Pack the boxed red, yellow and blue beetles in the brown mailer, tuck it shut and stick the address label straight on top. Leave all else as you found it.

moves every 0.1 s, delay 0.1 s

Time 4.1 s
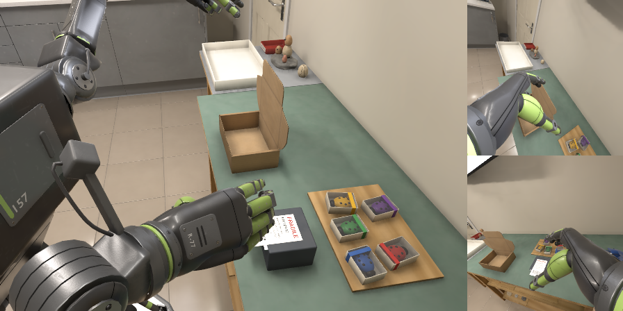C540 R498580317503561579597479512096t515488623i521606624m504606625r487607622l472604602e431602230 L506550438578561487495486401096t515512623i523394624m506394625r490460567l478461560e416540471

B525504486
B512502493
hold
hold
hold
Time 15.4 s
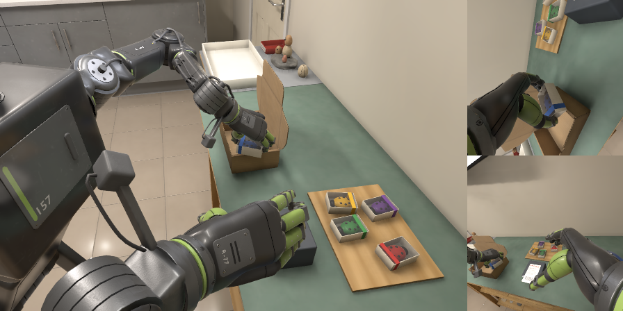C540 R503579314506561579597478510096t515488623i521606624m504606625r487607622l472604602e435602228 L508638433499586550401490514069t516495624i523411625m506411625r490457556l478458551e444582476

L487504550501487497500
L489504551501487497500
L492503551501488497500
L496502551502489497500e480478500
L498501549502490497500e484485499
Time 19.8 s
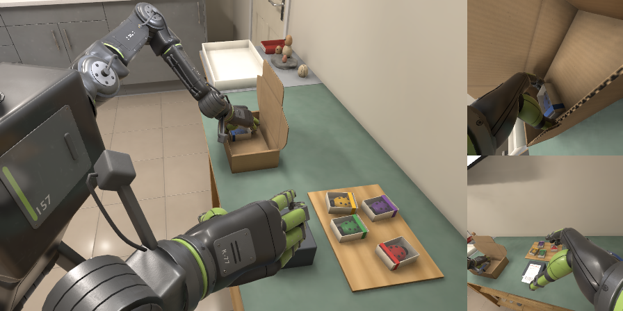C540 R503579314506561579597478510096t515488623i521606624m504606625r487607622l472604602e435602229 L502662477489585552402500479082t515501624i523405625m506405625r490460565l479461559e434571478

Lr500500502l500500501
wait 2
L498495499
L498491499
L499482499
L499474499
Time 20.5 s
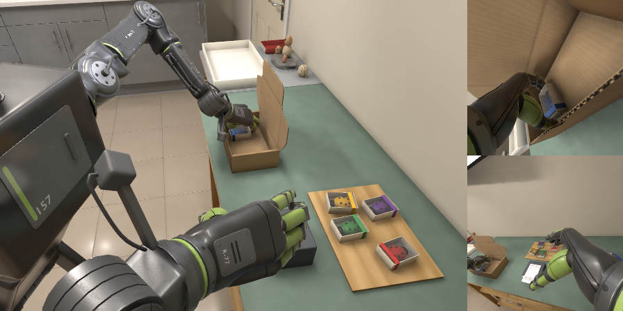C540 R503579314506561579597478510096t515488623i521606624m504606625r487607622l472604602e435602228 L502657477489585552402500479082t515501624i523405625m506405625r490460566l479461559e432568478

L498468496499500500500
L496466492498500501500t500505500i500495500m500495500
L493468483496500502500
L491473473494499503500i500497500
L490480462491499503500
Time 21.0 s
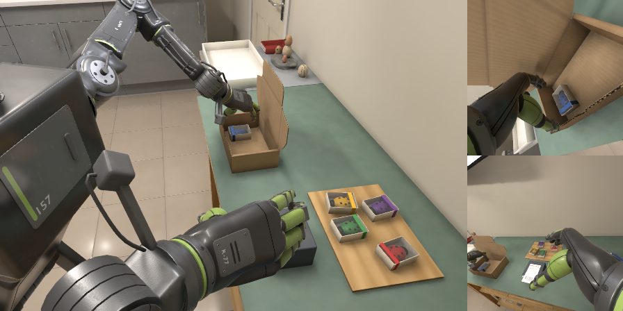C540 R503579314506561579597478510096t515488623i521606624m504606625r487607622l472604602e435602228 L500643470487587547402497479091t514506624i524400625m506400625r490460566l479461559e426560478

L492487454489499503500
L495490451489499502500
L500491449489498501500
L505492449490497500500
L510494450490498499500
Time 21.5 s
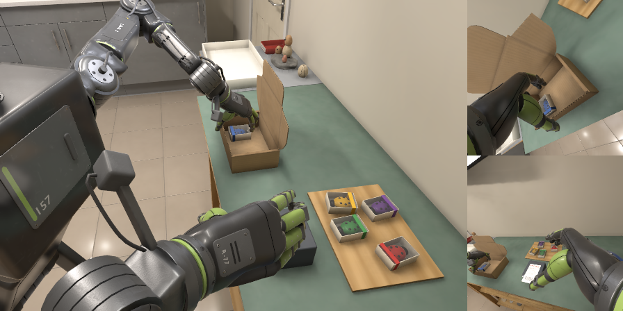C540 R503579314506561579597478510096t515488623i521606624m504606625r487607622l472604602e435602229 L499638443484595528403490478092t514506624i524400625m506400625r490460566l479461559e432568478

L514495451490498498500
L517495452491497498500
L520496453491497497500
L523497454491498495500e539534480
L526498456492498495500
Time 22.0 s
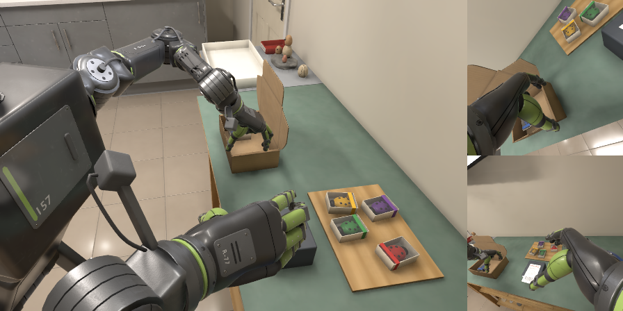C540 R503579314506562579597478510096t515488623i521606624m504606625r487607622l472604602e435602229 L510636417488599511404491475092t514506624i524400625m506400625r490460566l479461559e452588472

L528498457492497495500
L530499458492497494500
L532499460492498494500
L533501461492498494500
L534501463492498493500
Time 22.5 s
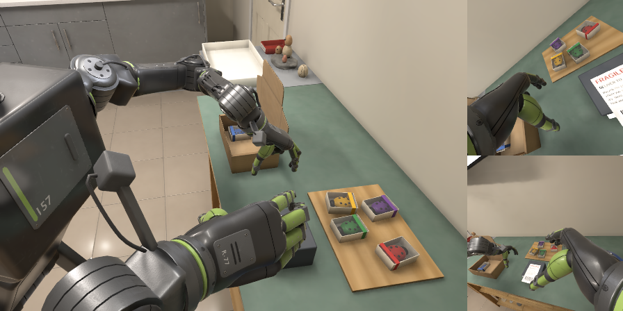C540 R503579314506561579597478510096t515488623i521606624m504606625r487607622l472604602e435602228 L530637393499600494404497471092t514506624i524400625m506400625r490460566l479461559e470602457

L535502464492498493500
L537502466492498494500
L539502467492499494500e518509471
L540503468491499493500e516507472
L541504470491498493500
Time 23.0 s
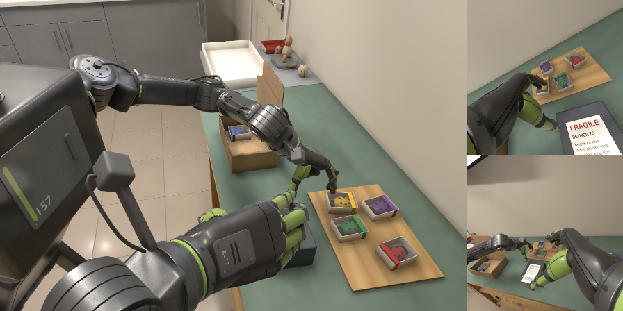C540 R503579314506561579597478510096t515488623i521606624m504606625r487607622l472604602e435601228 L550638376508598481405502469092t514506624i524400625m506400625r490460566l479461559e481609441

L541505473491498494500
L543505475491499495500
L545506476490499495500
L546506478489499495500
L546507481489499496500e511498468
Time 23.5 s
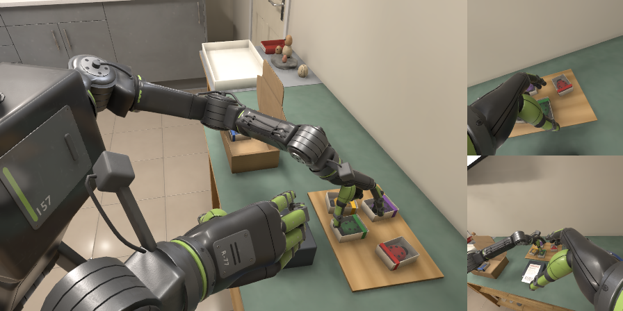C540 R503579314506561579597478510096t515488623i521606624m504606625r487607622l472604602e435601228 L574642362517592465406504466092t514506624i524400625m506400625r490460566l479461559e488612424

L543507486489499497500e511494468
L539506489489499498500
L531505493491499499500
L521504497494499499500
L511500500
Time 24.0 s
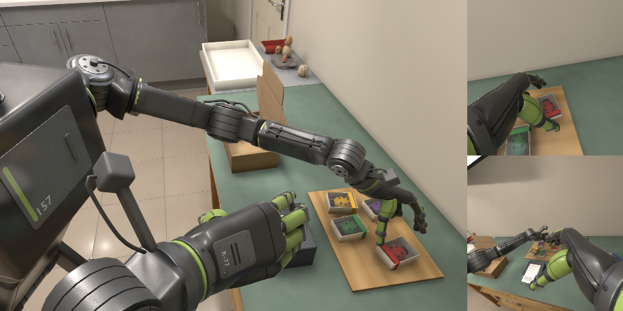C540 R503579314506561579597478510096t515488623i521606624m504606625r487607622l472604602e435601228 L593645355518585450406500465092t514506624i524400625m506400625r490460566l479461559e493608408

hold
hold
hold
hold
hold
L499500502
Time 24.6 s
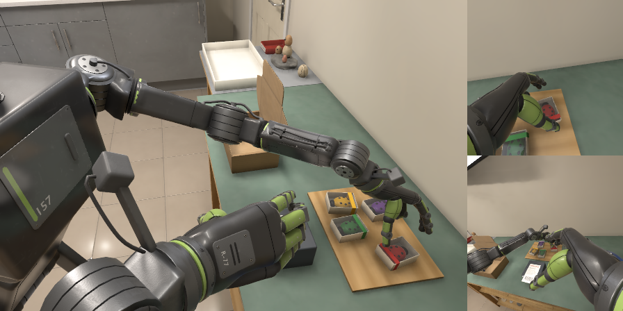C540 R503579314506561579597478510096t515488623i521606624m504606625r487607622l472604602e435601228 L594646355519584450407500464092t514506624i524400625m506400625r490460566l479461559e493608407

L499500503
hold
L499498501
hold
hold
L498503500
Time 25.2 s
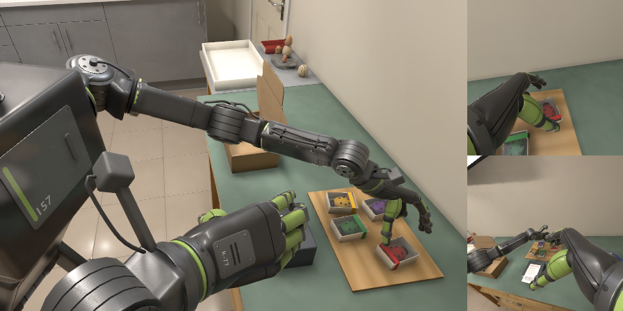C540 R503579314506561579597478510096t515488623i521606624m504606625r487607622l472604602e435601228 L594646356520584450407500464092t514506624i524400625m506400625r490460566l479461559e493608407

L498509501
L498517501
L498522501
L498524501
L498521501t501494500i500506500m500506500
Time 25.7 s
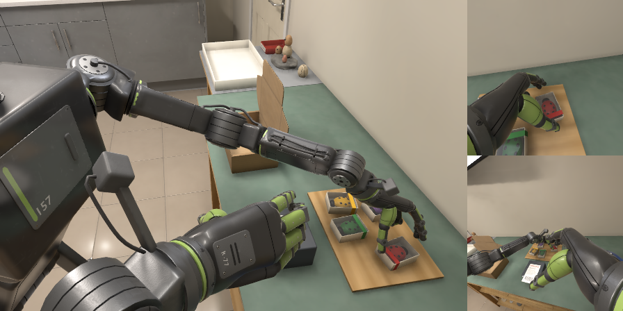C540 R503579314506561579597478510096t515488623i521606624m504606625r487607622l472604602e435601228 L594655356519584450407500464092t514506624i524400625m506400625r490460566l479461559e492611405

L498516501t501488500i500512500m500512500
L498511501t500488500i500512500m500512500
L499505500i500505500m500506500
L498502500m500501500r500500499
Lt500489501i500504501m500503500r500500497l500499498
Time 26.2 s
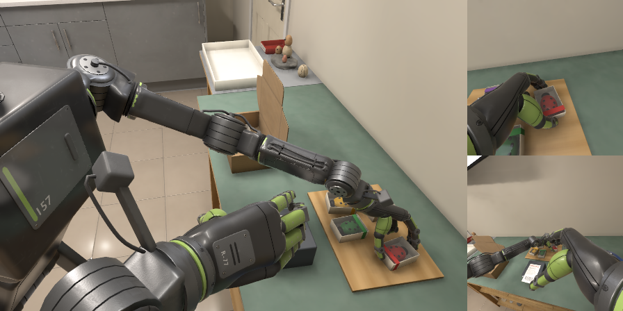C540 R503579314506561579597478510096t515488623i521606624m504606625r487607622l472604602e435601228 L594661356520584449407501464072t515496624i524410625m506410625r490460566l479461559e491613403

Lt500483500i499508500m500507499l501500497
Lr500500497l501500497
Lt500483499i499510500m500509499r500500497l501499497
Lr500500497l500500498
Lr500500497l500500498
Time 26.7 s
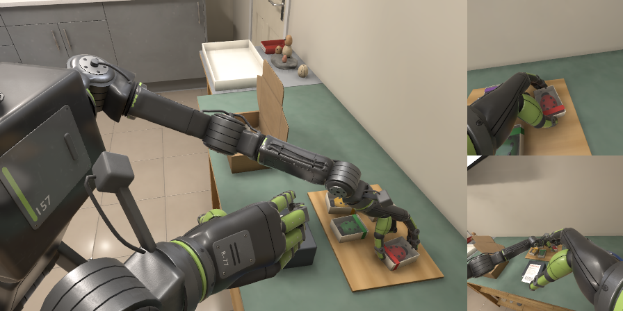C540 R503579314506561579597478510096t515488623i521606624m504606625r487607622l472604602e435601228 L594661356520584449407500464069t516495625i524411625m506411625r491460560l479461555e491613403

Lr500500497l500500498
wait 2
L499498501r499499498l500499499
L498494501
L497487502
L495480503499500500500r500498499l500499499
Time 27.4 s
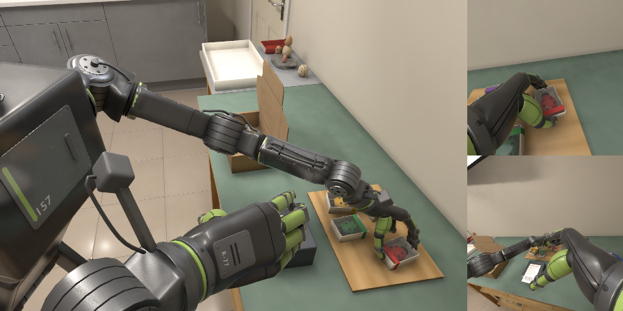C540 R503579314506561579597478510096t515488623i521606624m504606625r487607622l472604602e435601228 L593660356519584450407500464069t515495624i523411625m506411625r490459557l479459552e491613405

L488476508499501501500
L481474515500501503500e497498532
L472476522500502504500
L465478526500503505500
L460480528500504505500
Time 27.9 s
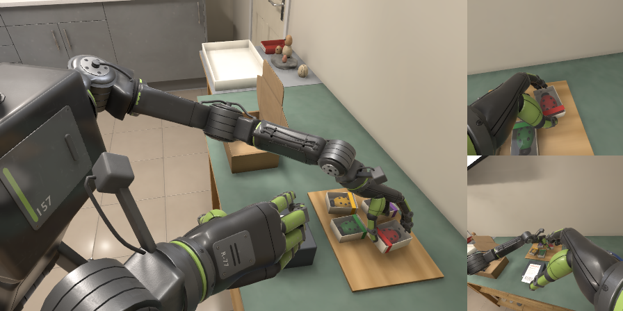C540 R503579314506561579597478510096t515488623i521606624m504606625r487607622l472604602e435601228 L584648363515585449406497466069t515495624i523411625m506411625r490457556l478459551e487613423

L459480528500505505500
L458482528501505506500t502482499
L457482528501505506500e482489541
L456482528501505505500e480485541
L456482527501505505500
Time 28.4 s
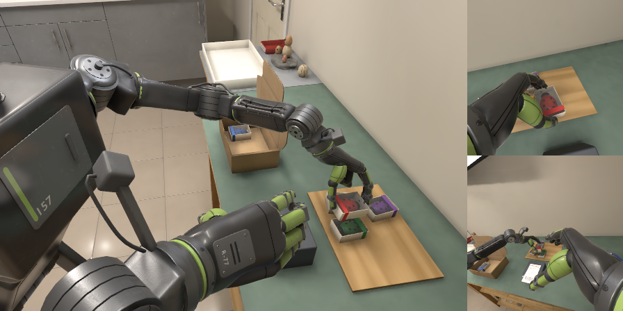C540 R503579314506561579597478510096t515488623i521606624m504606625r487607622l472604602e435602228 L562638377504586449404489473069t515495624i523411625m506411625r490457556l478459551e477609446

L456482527500505504500
L456483526500506504500
L455484526501506503500
L455485526501506503500
L455486527501506502500
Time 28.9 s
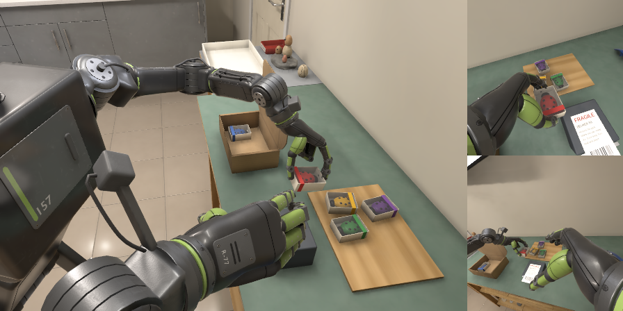C540 R503579314506561579597478510096t515488623i521606624m504606625r487607622l472604602e435602228 L538630391495587451403484482069t516495624i523411625m506411625r490457556l478459551e460599465

L455488529500506502500
L456491531500505501500
L459494533500505499500
L463499536500504498500e449426511
L468504540499502497500e452434501
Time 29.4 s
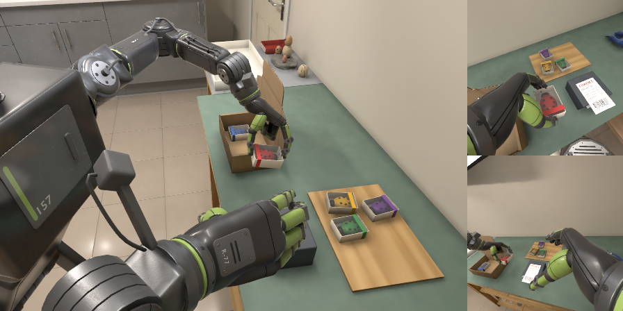C540 R503579314506561579597478510096t515488623i521606624m504606625r487607622l472604602e435602228 L515626407491588453402484491069t516495624i523411625m506411625r490457556l478459551e435567478

L477509543498499495500e460452496
L484515546497497494500e469472495
L493519547497495494500e477492499
L499521547497494494500
L503520541498494494500
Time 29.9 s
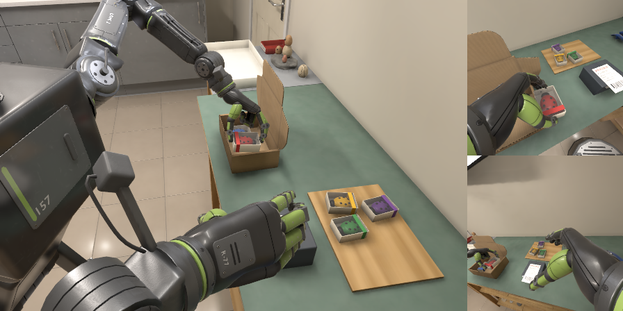C540 R503579314506561579597478510096t515488623i521606624m504606625r487607622l472604602e435602228 L507634431502586449401494486069t516495624i523411625m506411625r490457556l478459551e419556477

L504518534498495495500
L503513523499497497500
L502508514499498498500
L500503506
L499500501
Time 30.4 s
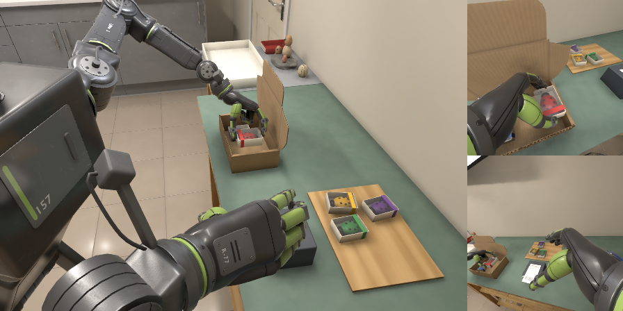C540 R503579314506561579597478510096t515488623i521606624m504606625r487607622l472604602e435602228 L509641445511583446402500479069t516495624i523411625m506411625r490457556l478459551e415565479

hold
hold
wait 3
L499498498
hold
hold
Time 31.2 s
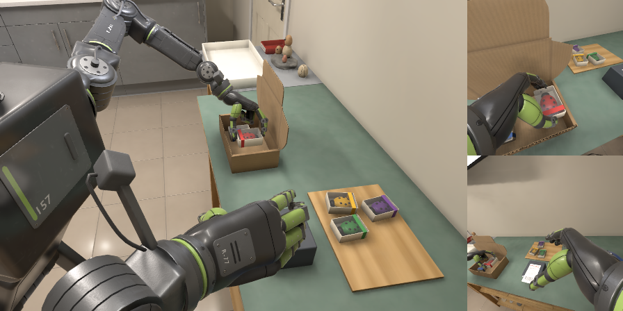C540 R503579314506561579597478510096t515488623i521606624m504606625r487607622l472604602e435602228 L509642445511584446402500479069t516495624i523411625m506411625r490457556l478459551e415565479

hold
L499502499
L500508499500501500500
L501516499500502500500
L501523500
L500527499t500483499i500510500
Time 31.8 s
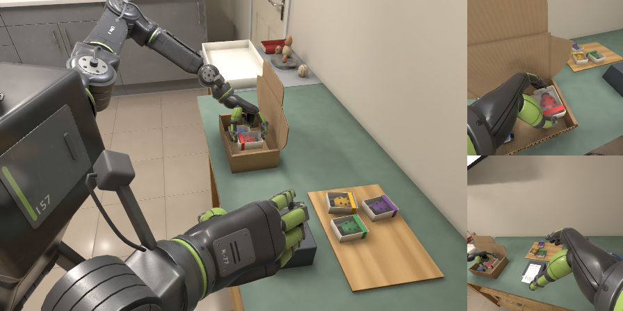C540 R503579314506561579597478510096t515488623i521606624m504606625r487607622l472604602e435602229 L510647445510584446402500481069t516495624i523411625m506411625r490457556l478459551e418570479

L499527500
L499523499
L499518499
L498512500
L498507500t501487500i500507500m500507500
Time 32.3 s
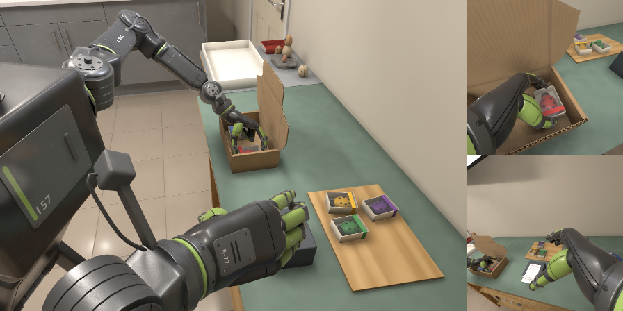C540 R503579314506561579597478510096t515488623i521606624m504606625r487607622l472604602e435602228 L510660445510584446402500481069t515495624i524411625m506411625r490457556l478459551e421577480

L499503500t500496500i500502500m500502500
Lt500501500i500499500m500499500
Lt500503500i500497500m500497500
Lt500504500i500495500m500495500
Lt500505500i500495500m500495500r500500503l500501501
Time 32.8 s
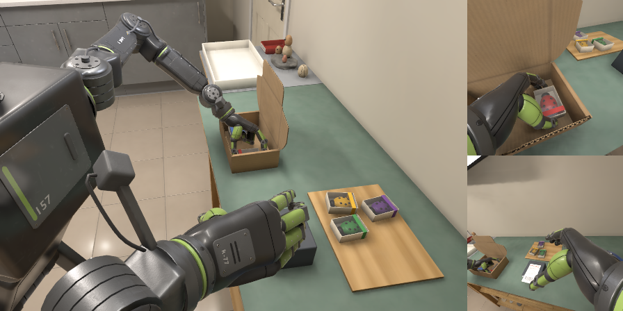C540 R503579314506561579597478510096t515488623i521606624m504606625r487607622l472604602e435602228 L510662445510584446402500481075t515498624i524409625m506409625r490457556l478459551e421578480

Lt500503500m500497500r500501504l501502505
Lt500501500i499499500r500502507l500501504
Ll500501503
Lr500500503l500500502
Lr500500502
